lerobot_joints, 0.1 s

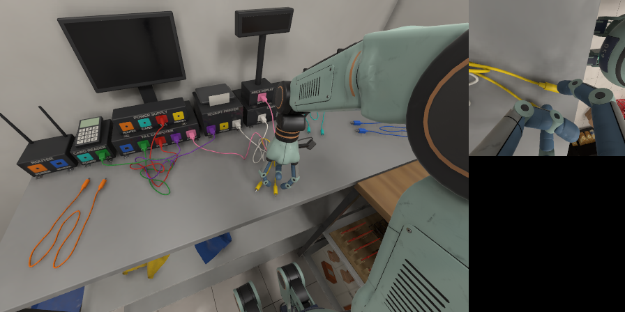R joints 13 -1 112 8 68 -164, 347 -52 33, -20 12 -97, -82 52 24, 36, tips 0 28 102, 21 12 147, -22 12 146. Torso joints 48. Base. Head -21 47. Camera 90 182 490, 64 -24 -73, -35 -94 0
{"j1.pos": 12.8, "j2.pos": -0.6, "j3.pos": 112.1, "j4.pos": 7.8, "j5.pos": 68.3, "j6.pos": -164.4, "grip.pos": 25, "thumb_x.pos": 0.0, "thumb_y.pos": 28.2, "thumb_z.pos": 102.4, "index_x.pos": 21.4, "index_y.pos": 11.9, "index_z.pos": 146.6, "middle_x.pos": -21.7, "middle_y.pos": 12.1, "middle_z.pos": 146.4, "t1.pos": 48.4, "forward.pos": 0.0, "left.pos": 0.0, "turn_left.pos": 0.0, "pan.pos": -20.6, "tilt.pos": 47.0}

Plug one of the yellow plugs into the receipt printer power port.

{"j1.pos": 13.1, "j2.pos": -0.2, "j3.pos": 112.4, "j4.pos": 7.8, "j5.pos": 67.5, "j6.pos": -164.8, "grip.pos": 25, "thumb_x.pos": 0.0, "thumb_y.pos": 28.1, "thumb_z.pos": 102.4, "index_x.pos": 21.3, "index_y.pos": 11.9, "index_z.pos": 146.7, "middle_x.pos": -21.6, "middle_y.pos": 12.2, "middle_z.pos": 146.4, "t1.pos": 48.4, "forward.pos": 0.0, "left.pos": 0.0, "turn_left.pos": 0.0, "pan.pos": -20.6, "tilt.pos": 47.0}
